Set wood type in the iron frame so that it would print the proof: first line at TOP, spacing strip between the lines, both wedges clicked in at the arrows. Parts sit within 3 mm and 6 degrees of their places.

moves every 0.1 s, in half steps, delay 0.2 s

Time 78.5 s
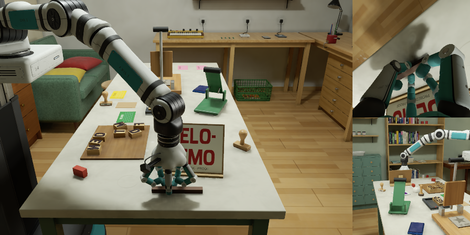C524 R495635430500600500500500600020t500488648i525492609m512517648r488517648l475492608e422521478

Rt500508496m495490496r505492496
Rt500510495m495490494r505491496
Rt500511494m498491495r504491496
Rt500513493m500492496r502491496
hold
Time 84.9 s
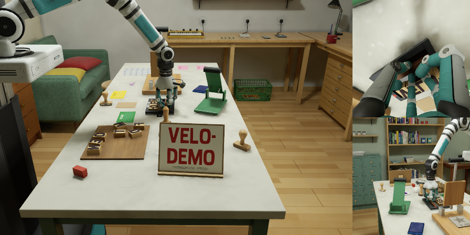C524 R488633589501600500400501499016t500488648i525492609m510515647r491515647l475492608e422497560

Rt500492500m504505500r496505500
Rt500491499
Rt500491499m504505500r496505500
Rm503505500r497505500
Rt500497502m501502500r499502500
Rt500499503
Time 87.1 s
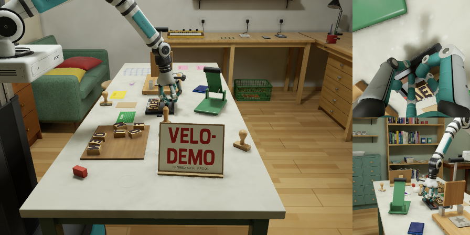C524 R496629595520598500402520500027t500484646i525492609m514520646r486520647l475492608e420495563

R470500498
R466496499
R466498499
R477498499
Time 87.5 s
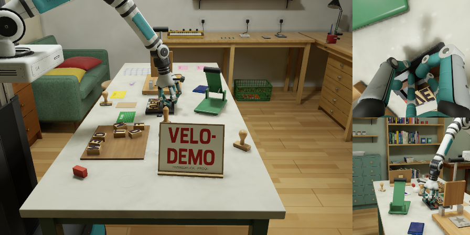C524 R492631595521598500402521500027t500484646i525492609m515520646r486520647l475492608e419493564

R487498499
R494496498
R499492497m500500501r500501500
R502480496500500506500m499501502
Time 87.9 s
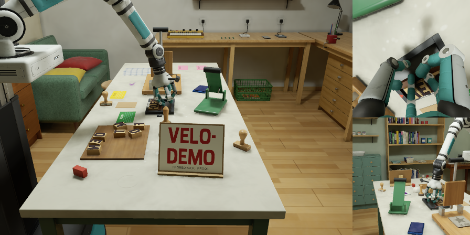C524 R488631595521598500402521500026t500484646i525492609m515519646r486519647l475492608e417491564

R501468498499500513500m499501501r500502500
R494458500500500520500r500501500
R487456499501500522500m500500499
R490470498502500516500r500499500
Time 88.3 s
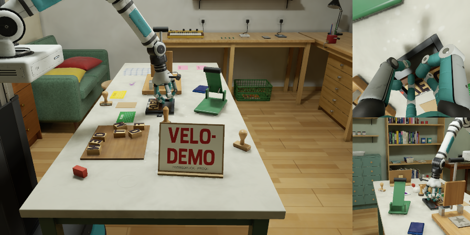C524 R488627595515599499401515500028t500484646i525492609m514520647r486520647l475492608e417489562

R494488498
hold
hold
R492492488500512500500
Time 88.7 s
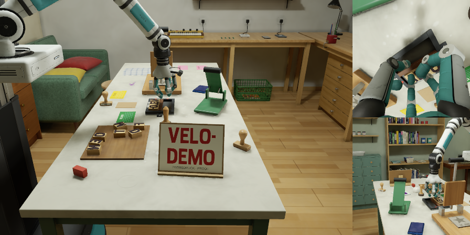C524 R486622595505600500400505500027t500484646i525492609m514520647r486520647l475492608e417488561

R484484476500526500500
R472476458502548501500
R459474437503568503500
R447480419505584504500
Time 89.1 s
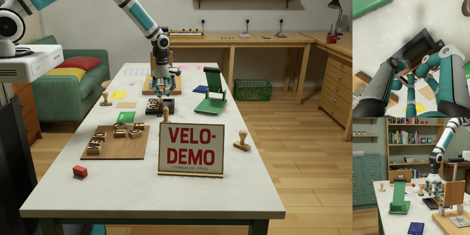C524 R484620592505600500401505515027t500484646i525492609m514520647r486520647l475492608e415484559

R437490406502594505500
R435496401502596505500
R436498399500596504500
R436498399500598504500
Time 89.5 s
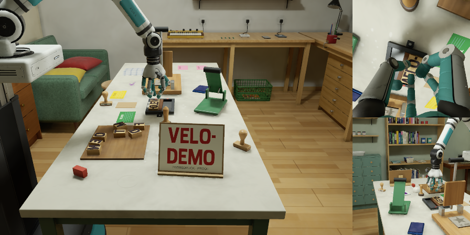C524 R472616573502600500431501573027t500484646i525492609m514520647r486520647l475492608e411473549

R435498401499598502500
R433498400500598500500
R433498400500598500500
R433498400499598502500
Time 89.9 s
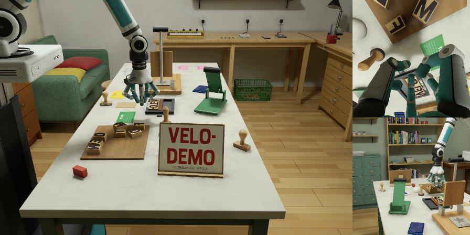C524 R458616551500600500500500600027t500484646i525492609m514520647r486520647l475492608e406465538

R435498401499596502500
R435498401499596502500
R435500401499596502500
R440504410498594499500
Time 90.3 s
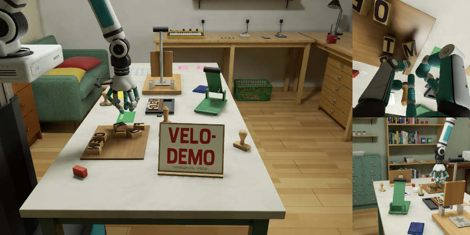C524 R444616529500600501568499573027t500484646i525492609m514520647r486520647l475492608e401460526

R446510421497586501500
R460522440499566502500
R473534461500544500500
R486532481498522499500
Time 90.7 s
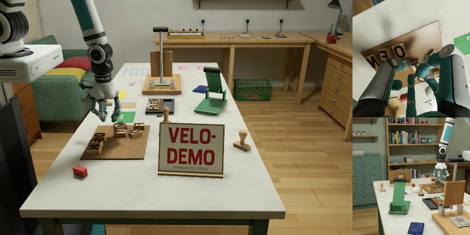C524 R432618510500600500599500513027t500484646i525492609m514520647r486520647l475492608e399460515

R494520493
R498508499500502500500
R498502499500500500500
hold
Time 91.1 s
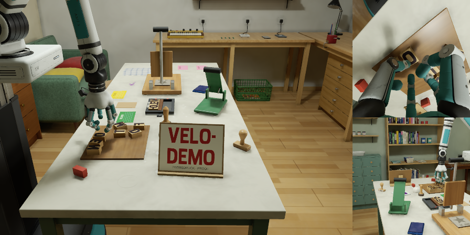C524 R429624507500600500600500498027t500484646i525492609m514520647r486520647l475492608e403463513

hold
hold
hold
hold
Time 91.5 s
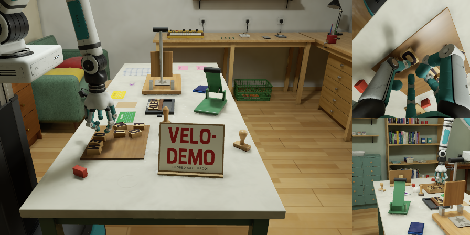C524 R429624507500600500600500498027t500484646i525492609m514520647r486520647l475492608e403464513

R497500501
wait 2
R498498499
hold
Rt500492498m499498500r501498500
hold
Rt500490499r501499500
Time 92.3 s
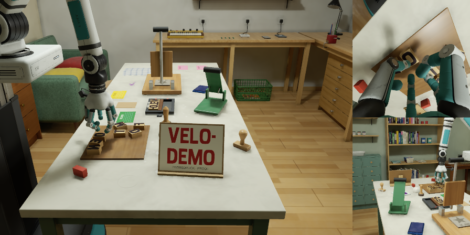C524 R429625507500600500600500498028t500482646i525492609m514520647r486519647l475492608e403464513

Rt500485502
Rt500483502
Rt500483502
Rt500483500
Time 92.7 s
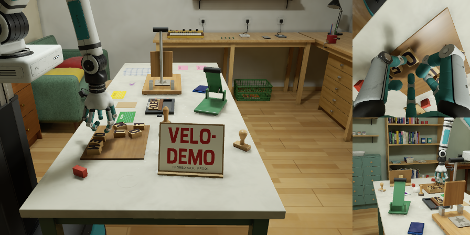C524 R429625507500600500600500498038t500464646i525492609m513518647r487518647l475492608e403464513

Rt500488500
hold
hold
R498510499t500499500
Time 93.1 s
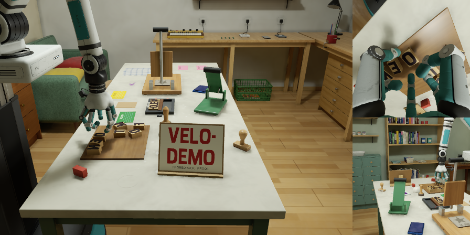C524 R429625507500600500600500498049t500448647i525492609m513518647r487518647l475492608e403464513

R499522497
R499526497
R498526499
R500518500
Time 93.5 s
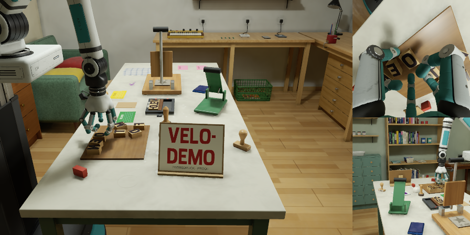C524 R429629507500600500600500498049t500447647i525492609m513518647r487518647l475492608e407467512

R498510499
hold
hold
hold
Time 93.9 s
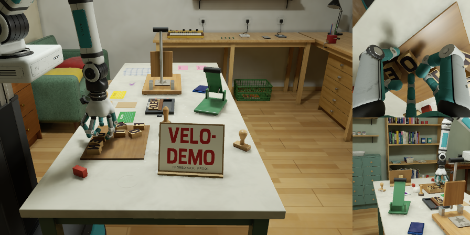C524 R429632507500600500600500498049t500447647i525492609m513518647r487518647l475492608e409469511

Rt500510500m496495500r504495500
hold
Rm496495500r504495500
Rm498496500r503496500
Rt500503499m497495499r503495499
